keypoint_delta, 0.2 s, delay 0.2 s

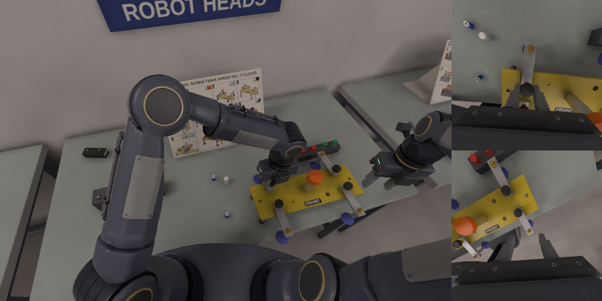R 428 528 268, 0 100 0, 99 0 -13, 50. L 152 615 319, 0 100 0, 96 0 27, 26. Base. Head 1 54. Camera 1596, 0 81 59, 100 0 0

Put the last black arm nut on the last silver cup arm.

R500500500 L501506499474499493524500508 B500500500
